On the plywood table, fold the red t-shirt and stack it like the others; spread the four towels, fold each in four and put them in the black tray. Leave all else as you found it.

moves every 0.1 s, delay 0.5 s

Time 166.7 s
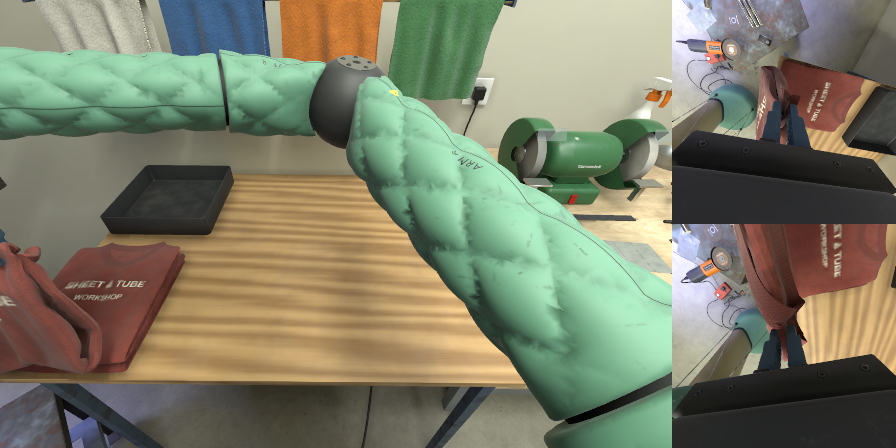C541 R386581322500600500499500600010e508538355 L335581322500600501499499600009e311549200 E500541

R501505494 L500505495499500500500
R501506498 L500506498
R501508503 L501507503
R501508507 L501507507
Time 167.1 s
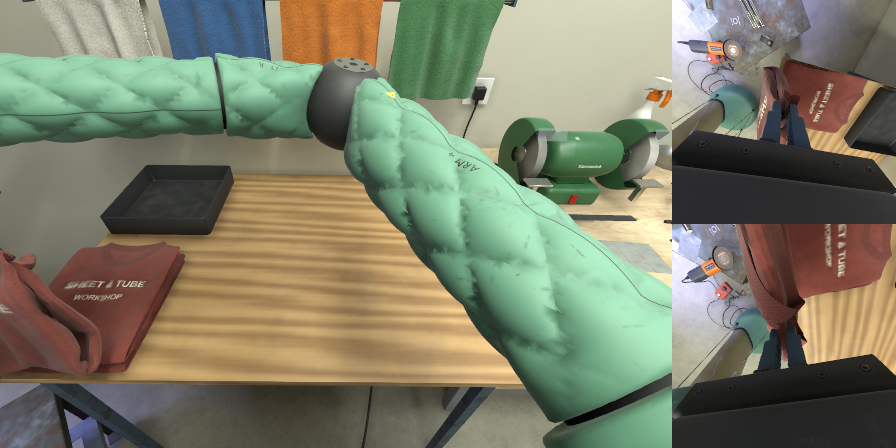C541 R385582319500600500499500600010e507538354 L334582318500600501499499600009e313548195 E500541

R502508512 L501508512
R502509517 L501509517
R501510520 L501510520
R501511522 L501511522
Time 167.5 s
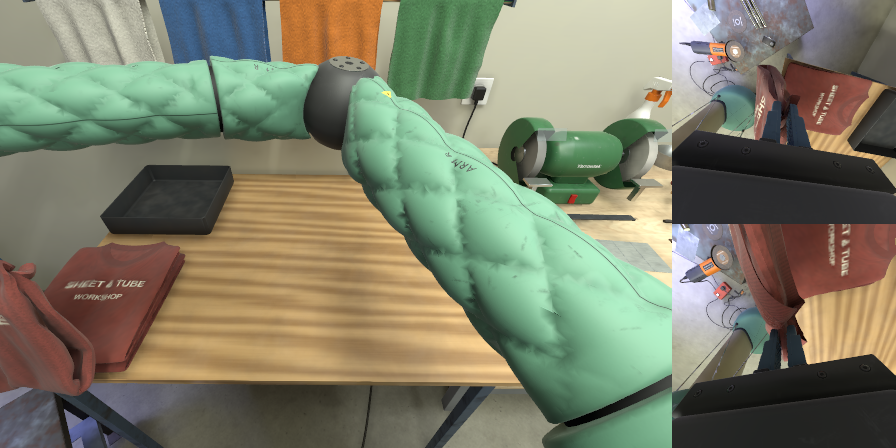C541 R385586319501600501500499600010e506539354 L334586319500600500500500600009e313548195 E500541

R501513521 L501512521
R501514520 L501513520
R501515520 L501515520
R502516521e499509500 L501516522
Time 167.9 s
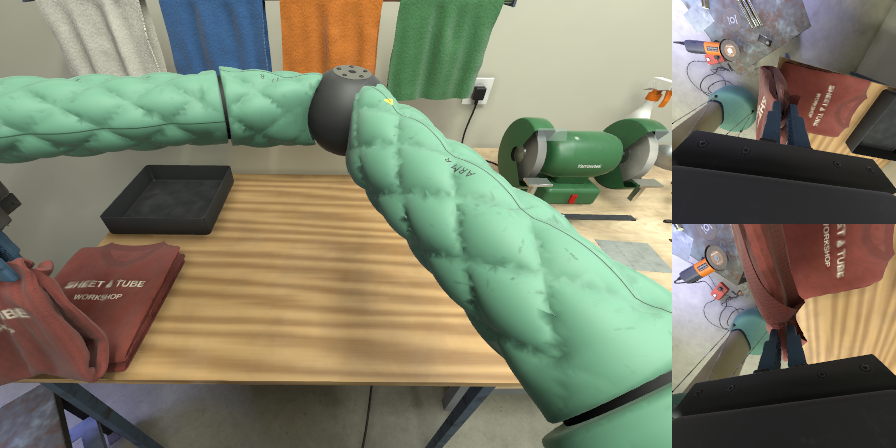C541 R385590326501600500500500600010e508542355 L334590325500600499499501600009e311548202 E500541

R502517523 L501517523
R501517523 L501517522
R501519523 L501519522
R501520522 L501519523
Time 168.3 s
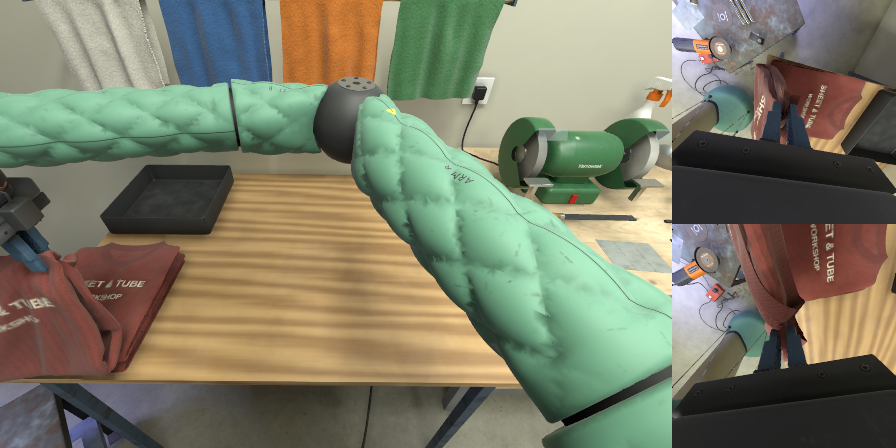C541 R385598336501600500500500600010e510546356 L334598336500600499499501600009e309548211 E500541

R501519521 L501519522
R501519521 L501519521
R502520521 L501520520
R502522521e494514497 L501521521
